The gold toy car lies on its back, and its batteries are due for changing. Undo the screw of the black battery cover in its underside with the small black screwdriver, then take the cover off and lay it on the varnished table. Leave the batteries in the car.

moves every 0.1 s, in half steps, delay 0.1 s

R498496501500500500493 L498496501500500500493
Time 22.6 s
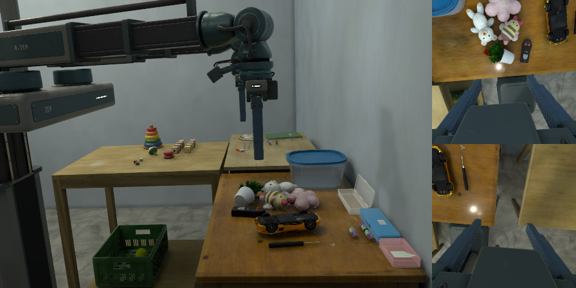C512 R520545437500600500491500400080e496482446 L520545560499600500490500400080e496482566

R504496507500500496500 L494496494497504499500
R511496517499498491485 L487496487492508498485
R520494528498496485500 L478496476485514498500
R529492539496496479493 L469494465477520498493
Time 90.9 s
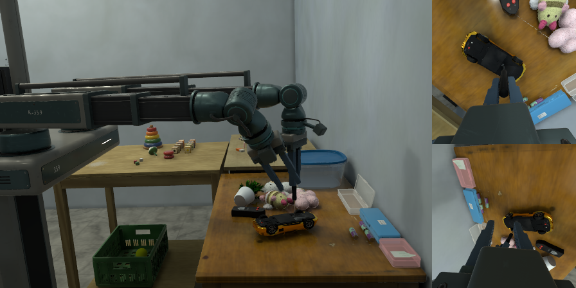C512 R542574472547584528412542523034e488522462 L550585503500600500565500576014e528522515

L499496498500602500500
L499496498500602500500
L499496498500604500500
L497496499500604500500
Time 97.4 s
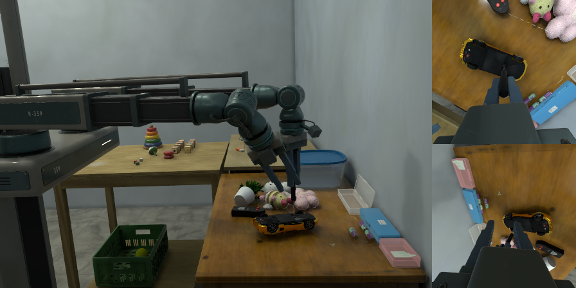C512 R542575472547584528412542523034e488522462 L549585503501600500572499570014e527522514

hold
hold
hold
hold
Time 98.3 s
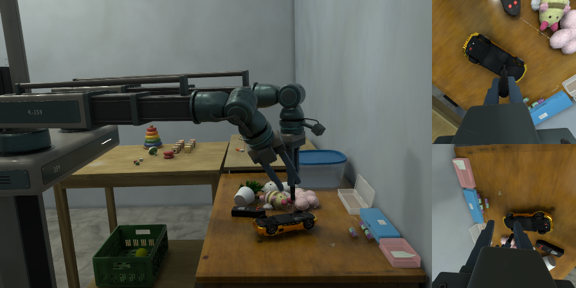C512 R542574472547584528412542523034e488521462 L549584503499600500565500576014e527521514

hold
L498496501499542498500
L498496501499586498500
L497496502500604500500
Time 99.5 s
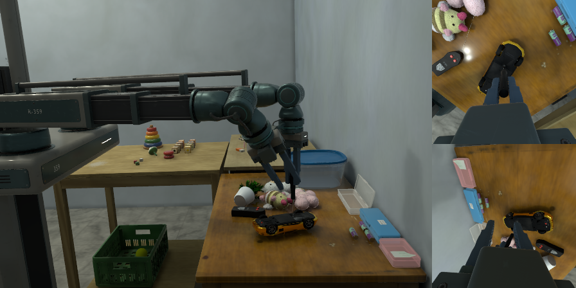C512 R542574472547584528412542523034e488521462 L548584503500600500567500426014e527521515

L499496503500604500500
L499496503500606500500
L499496503502606499500
L499496503502606499500
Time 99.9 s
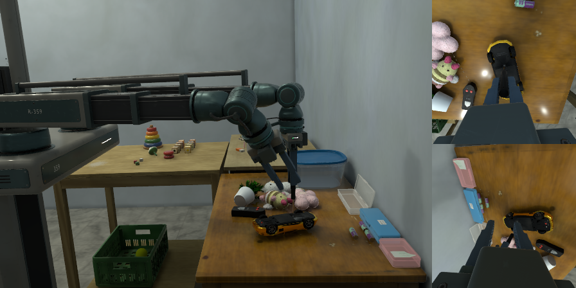C512 R542574472547584528412542523034e488521462 L549584503500600500495500400014e527521515

L498496501500604500500
L498496501500606500500
L499496503500606500500
L499496503500604500500
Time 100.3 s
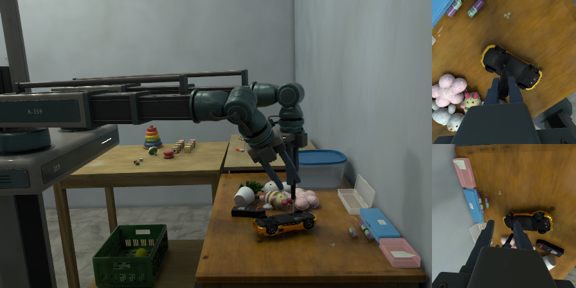C512 R542574472547584528412542523034e488521462 L549584503500600500425500434014e527521515

L501496502500604500500
L500496500500604500500
L500496500500604500500
L500496500499606498500
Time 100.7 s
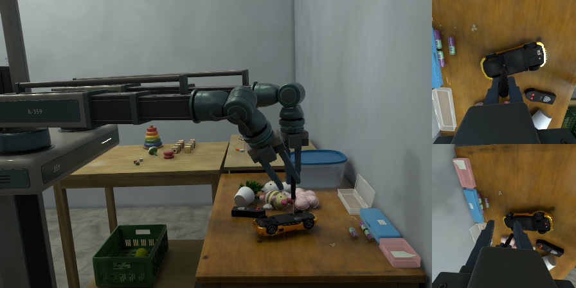C512 R542574472547584528412542523034e488521462 L549584503500600500400500506014e527521515

L498496501499596498500
L498496501500560500500
L498496501500522500500
hold
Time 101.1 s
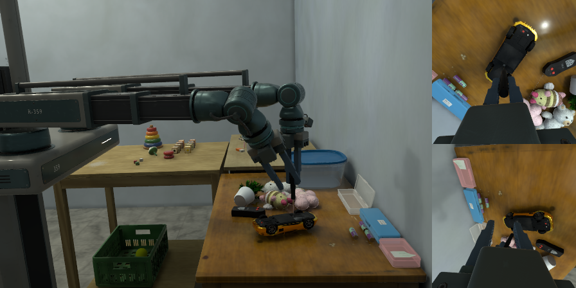C512 R542574472547584528412542523034e488521462 L549584503500600500424500565014e527521515

hold
hold
L497496499
hold
hold
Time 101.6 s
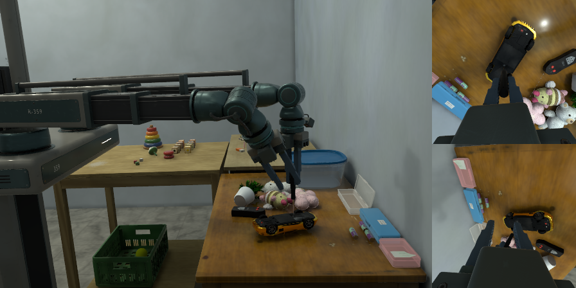C512 R542574472547584528412542523034e488521462 L549584503500600500426500567014e527521515

hold
R498498501 L498498501
R498502501 L498502501
R498504501 L498504501
hold
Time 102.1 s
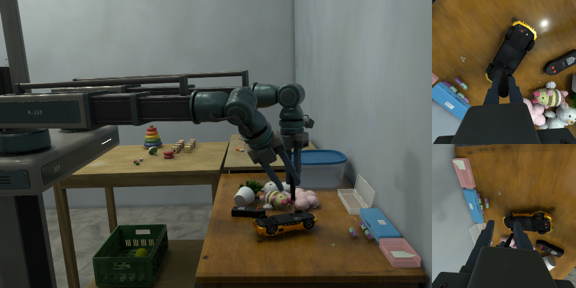C512 R542575472547584528412542523034e488522462 L549585503500600500426500567014e527522515

hold
hold
L497498502500492500500
L497498502500456500500
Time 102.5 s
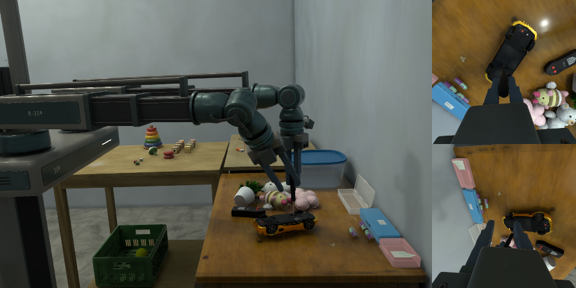C512 R542575472547584528412542523034e488522462 L549585503500600500425500566014e527522515

L497498502500416500500
L497498502500398500500
L497498502500396500500
L497496502498394501500
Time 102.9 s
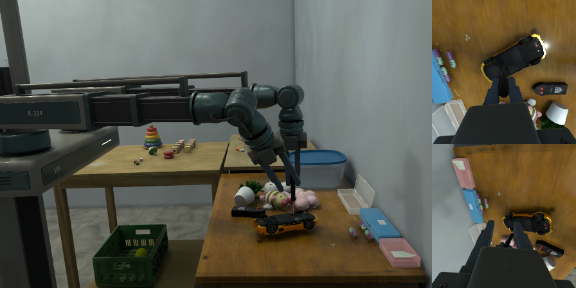C512 R542575472547584528412542523034e488522462 L549585503501600500401501512014e526522515

L497498502498392501500
L498498501501394502500
L497498499501396502500
L496498500500396500500
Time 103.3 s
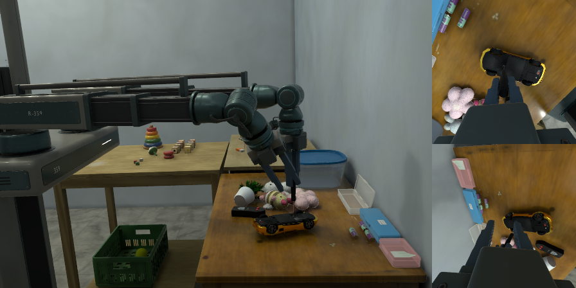C512 R542575472547584528412542523034e488522462 L549585503500600500422500437014e527522515

L496496500498394501500
L498498501498394501500
L498498501498394501500
L497498499500394500500
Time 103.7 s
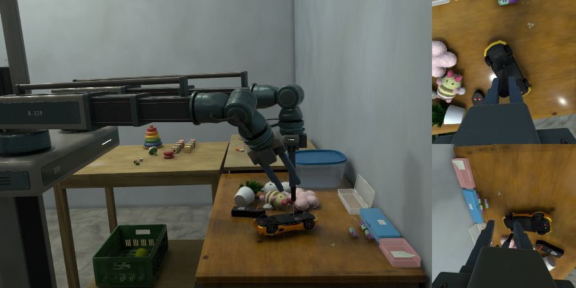C512 R542575472547584528412542523034e488522462 L549585503500600500490500401014e526522515

L497496499501394502500
L498498501498396501500
L498498501498396501500
L498498501498394501500
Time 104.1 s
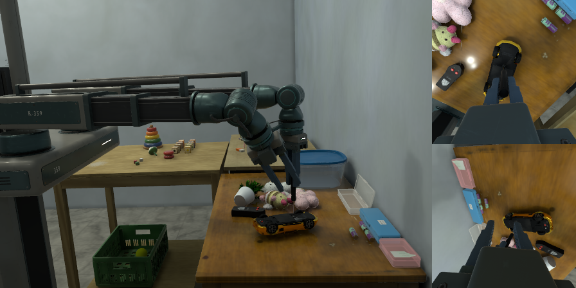C512 R542575472547584528412542523034e488522462 L549585503500600500563500422014e527522514

L498498501500394500500
L498498501500394500500
L498498501498394501500
L498498501498394501500
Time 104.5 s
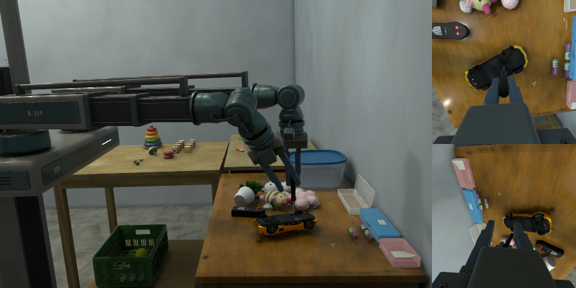C512 R542575472547584528412542523034e488522462 L549585503500600500600500491014e527522514

L498498501498394501500
L498498501498394501500
L498498501498402501500
L498498501501438502500
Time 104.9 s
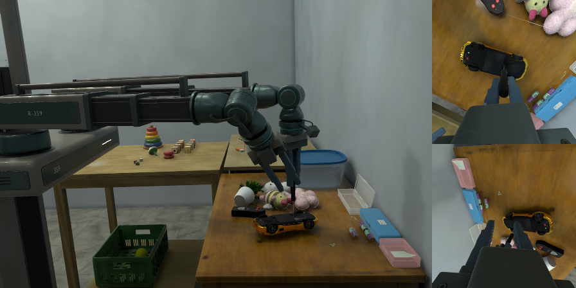C512 R542575472547584528412542523034e488522462 L549585503500600500577500563014e527522515

L498498501501476502500
hold
hold
hold
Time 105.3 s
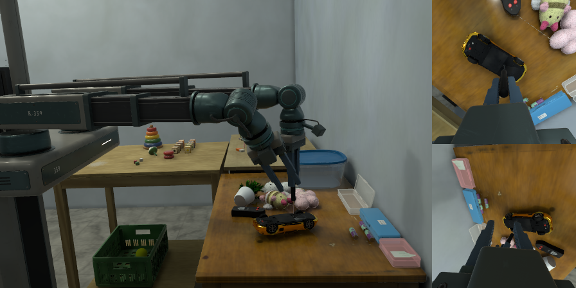C512 R542575472547584528412542523034e488522462 L549585503500600500564500577014e527522514

hold
R498494501 L497496502
R498490501 L497490502
R498488501 L498488501
hold
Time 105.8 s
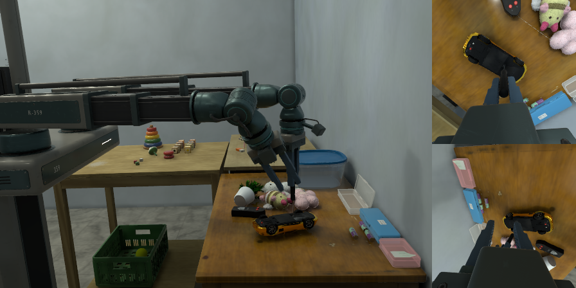C512 R542574472547584528412542523034e488522462 L549584503499600500564500577014e527522514

hold
L498496501499508498500
L498496501499544498500
L496496500500582500500
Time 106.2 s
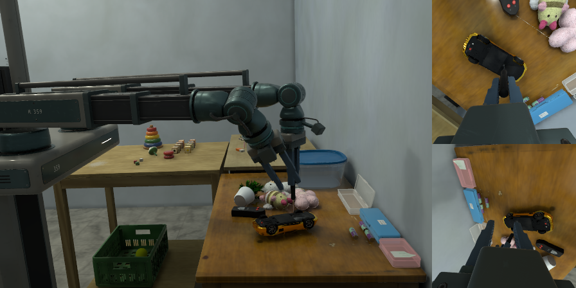C512 R542574472547584528412542523034e488521462 L549584503500600500569500572014e527521514

L496496500500602500500
L498496501500604500500
L498496501500604500500
L498496501500604500500
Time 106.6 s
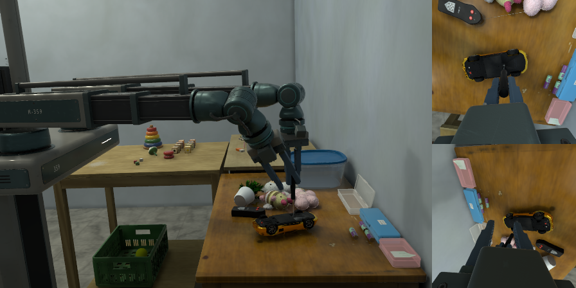C512 R542574472547584528412542523034e488521462 L549584503500600500600500506014e527521514

L497496502500604500500
L497496502500606500500
L498496501502604499500
L498496501502604499500
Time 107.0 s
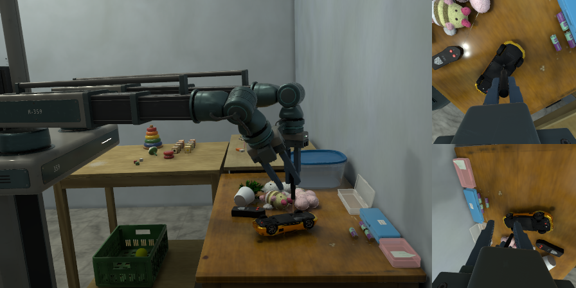C512 R542574472547584528412542523034e488521462 L549584503500600500574500433014e527521514

L497496502500604500500
L497496502500604500500
L499496503500606500500
L499496503500604500500
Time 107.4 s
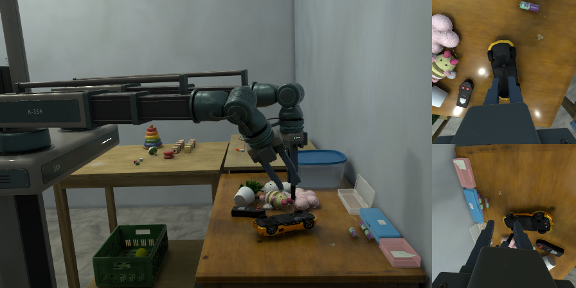C512 R542574472547584528412542523034e488521462 L549584503500600500505500400014e527521514

L499496503500604500500
L498496501502604499500
L498496501502606499500
L498496501500604500500
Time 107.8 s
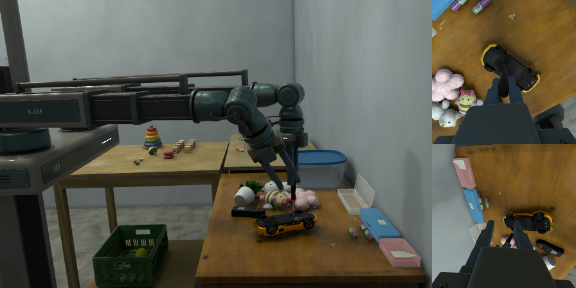C512 R542574472547584528412542523034e488521462 L549584503500600500433500426014e527521514

L499496503500606500500
L499496503500604500500
L499496503500604500500
L499496503500606500500
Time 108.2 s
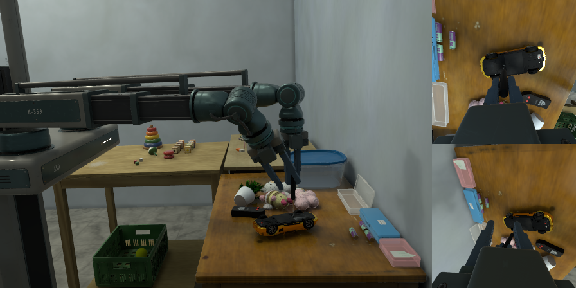C512 R542574472547584528412542523034e488521462 L549584503500600500400500495014e527521515

L498496501500606500500
L500496500500596500500
L500496500499560498500
L498496501499522498500
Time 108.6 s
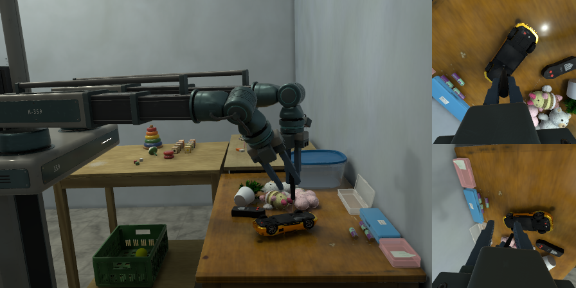C512 R542574472547584528412542523034e488521462 L549584503500600500423500563014e527521515

hold
hold
hold
R498498501 L498500501
R498502501 L498504501
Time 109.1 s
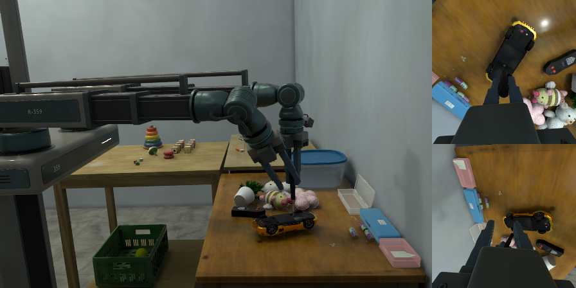C512 R542574472547584528412542523034e488521462 L549584503500600500425500567014e527521515

R498502501
hold
hold
hold
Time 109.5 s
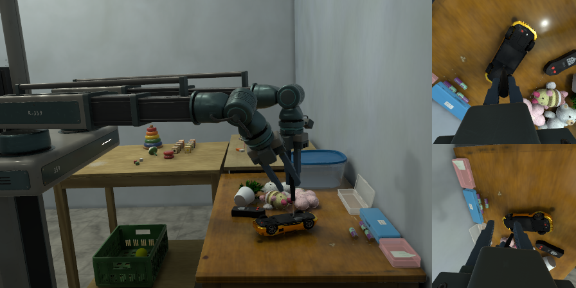C512 R542575472547584528412542523034e488522462 L549585503500600500425500566014e527522515

hold
L498498501
R499498503
hold
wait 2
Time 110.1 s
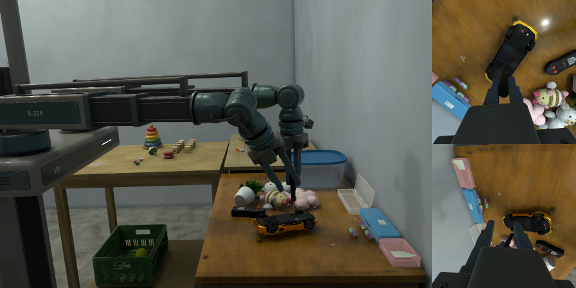C512 R542575472547584528412542523034e488522462 L549585503501600500425501566014e527522515

L497498502499456503500
L497498502499412503500
L496498500498396501500
L496498500500396500500
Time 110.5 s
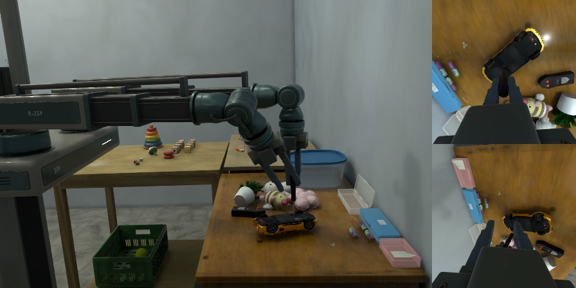C512 R542575472547584528412542523034e489522462 L549585503501600500405501530014e527522515

L496498500499394503500
L496498500499394503500
L496498500498394501500
L496498500498394501500
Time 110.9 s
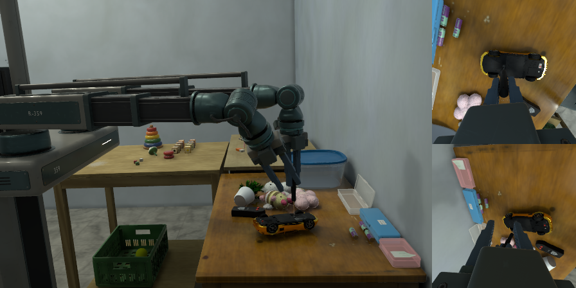C512 R542575472547584528412542523034e489522462 L549585503501600500411501454014e527522515

L496498500499392503500
L496498500499394503500
L496498500499394503500
L496498500499394503500
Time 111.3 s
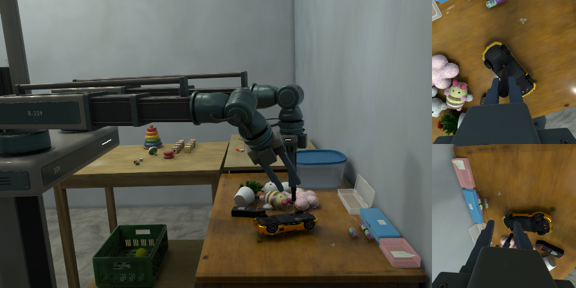C512 R542575472547584528412542523034e489522462 L549585503501600500470500405014e526522515

L497498499499394503500
L497498499499394503500
L497498499498392501500
L496498500498394501500
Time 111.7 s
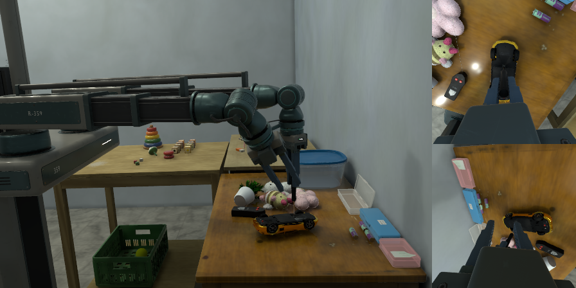C512 R542575472547584528412542523034e489522462 L549585503500600500547500412014e527522514

L497498499499394503500
L497498499499394503500
L497498499498396501500
L497498499498396501500
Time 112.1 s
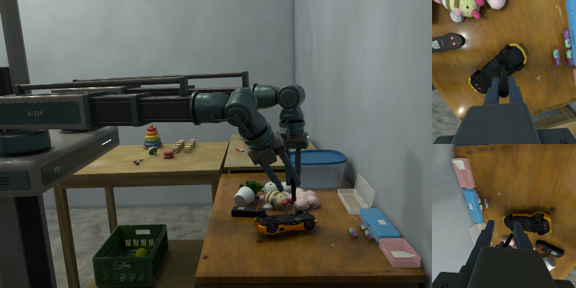C512 R542575472547584528412542523034e489522462 L549585503500600500596500471014e527522514

L497498499498392501500
L498498501498394501500
L497498502498396501500
L497498502498400501500
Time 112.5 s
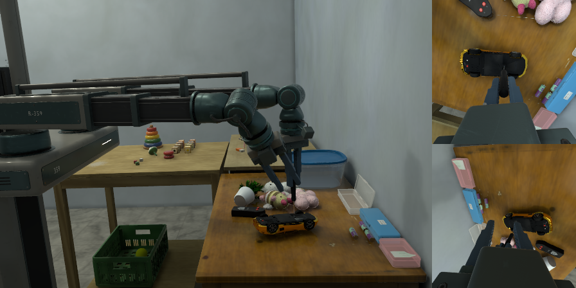C512 R542575472547584528412542523034e489522462 L549585503501600500588499547014e527522514

L496498500499438503500
L496498500499478503500
hold
hold
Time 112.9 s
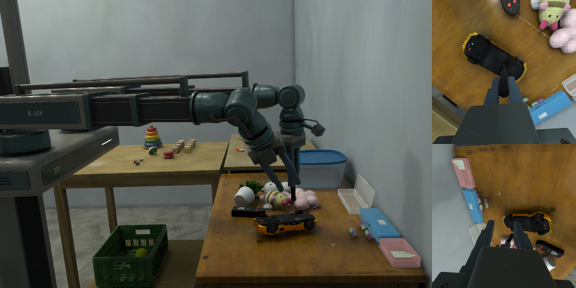C512 R542575472547584528412542523034e489522462 L549585503501600500565500576014e527522514

hold
hold
R498494501 L497496499
R498490501 L497490499
R498488501 L498488501
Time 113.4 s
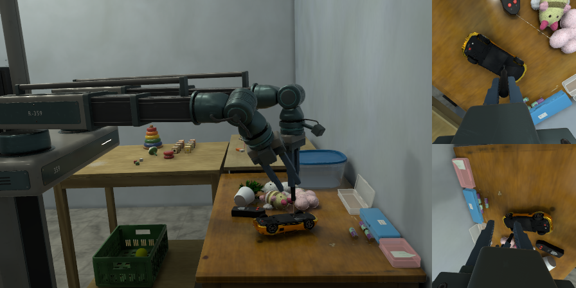C512 R542575472547583528412542523034e488522462 L549585503500600500565500576014e527522514

R498490501
L497494502
hold
hold
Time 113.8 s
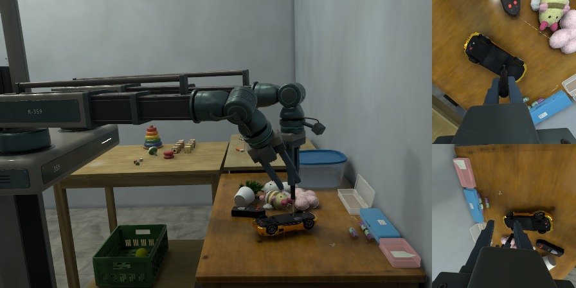C512 R542574472547583528412542523034e488521462 L549584503500600500565500576014e527521514

L498496501500506500500
L498496501500542500500
L498496501500582500500
L498496501500602500500
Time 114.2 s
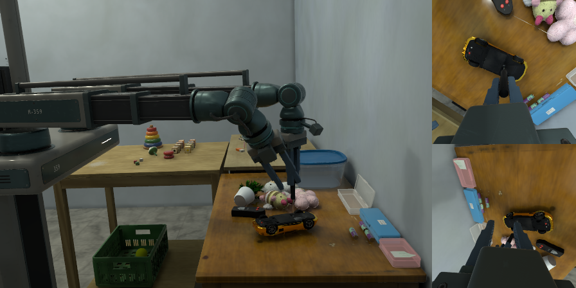C512 R542574472547583528412542523034e488521462 L549584503499600500580500560014e527521514

L497496499500604500500
L497496499500604500500
L497496502500604500500
L497496502500604500500
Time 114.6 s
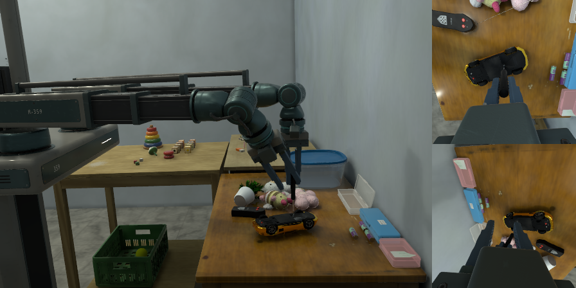C512 R542574472547583528412542523034e488521462 L549584502499600500599501486014e527521514

L497496502500606500500
L498496501500606500500
L498496501500604500500
L499496503500604500500
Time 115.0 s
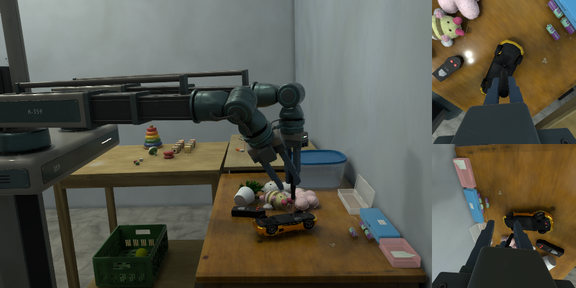C512 R542574472547583528412542523034e488521462 L549584503499600500560501420014e527521514

L498496504500604500500
L498496504500604500500
L498496501499604498500
L499496503499606498500
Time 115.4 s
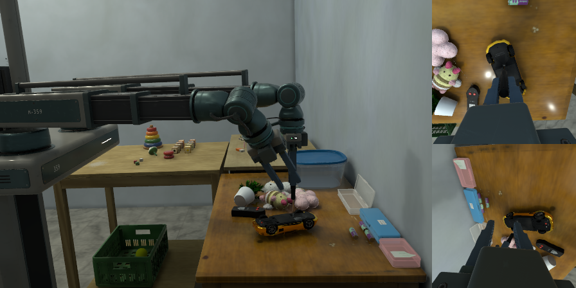C512 R542574472547583528412542523034e488521462 L549584503500600500485500401014e527521514

L499496503500604500500
L499496503502602499500
L498496501502604499500
L498496501500606500500
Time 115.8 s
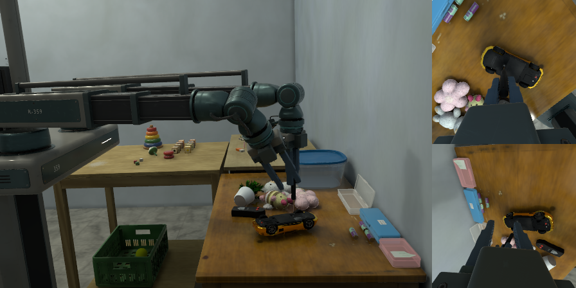C512 R542574472547583528412542523034e488521462 L549584503500600500419500441014e527521515

L499496503500604500500
L499496503500606500500
L498496501500606500500
L500496500500604500500
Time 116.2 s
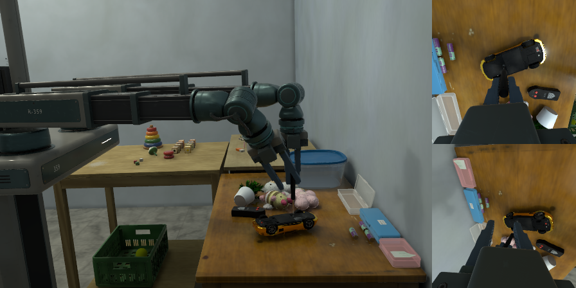C512 R542574472547583528412542523034e488521462 L549584503500600500401500516014e527521515

L500496500500596500500
L498496501500562500500
hold
hold
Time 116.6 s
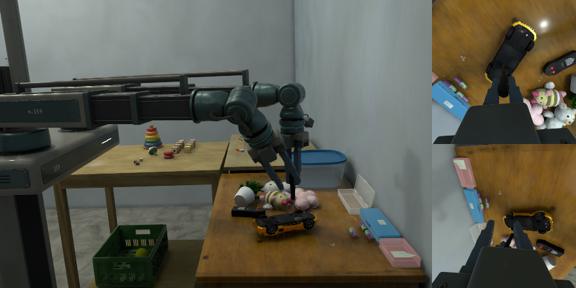C512 R542574472547583528412542523034e488521462 L549584503500600500425500566014e527521515

L498496501499500498500
hold
hold
hold
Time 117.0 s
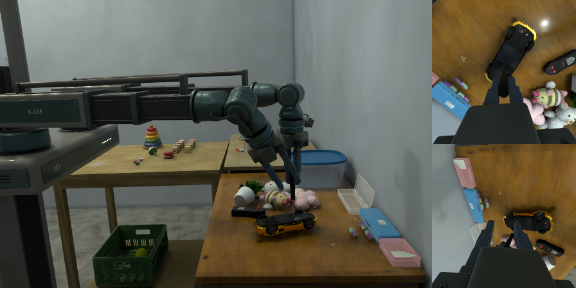C512 R542574472547583528412542523034e488521462 L549584503500600500425500567014e527521515

R498498501 L498498501
R498502501 L498502501
R498502501 L498502501
hold
L498496501
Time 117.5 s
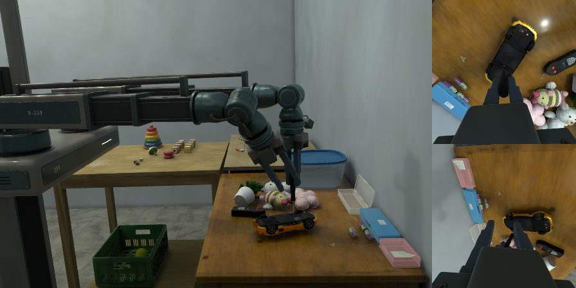C512 R542575472547584528412542523034e488522462 L549585503500600500425500567014e527522515

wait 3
L498498501
R498498501
hold
hold
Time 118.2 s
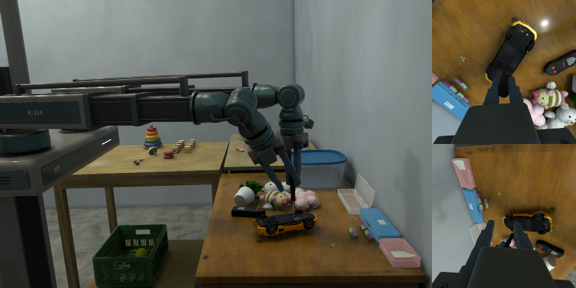C512 R542575472547584528412542523034e488522462 L549585503500600500425500567014e527522515

R498496501 L498496501501492502500
L497496502501456502500
L497496502498418501500
L494496501498400501500
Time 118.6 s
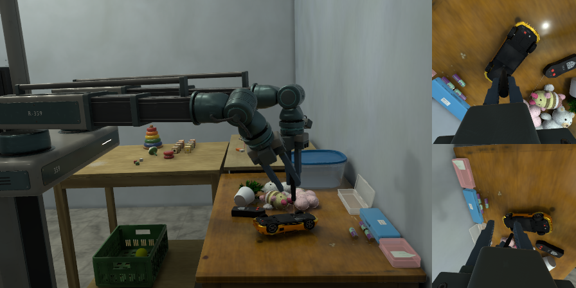C512 R542575472547584528412542523034e488522462 L549585503501600500417500555014e527522515

L496496500499394503500
L496496500499394503500
L496498500500394500500
L496496500500392500500
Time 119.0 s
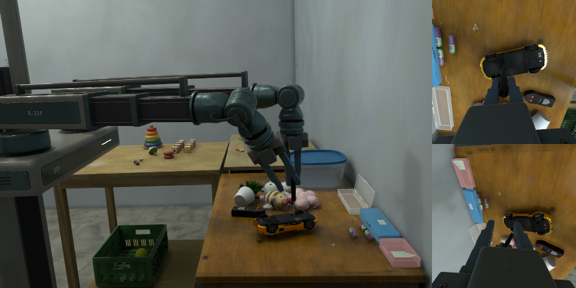C512 R542575472547583528412542523034e488522462 L549585503501600500401501483014e527522515

L496496500499394503500
L496496500499394503500
L496496500498394501500
L496496500498394501500
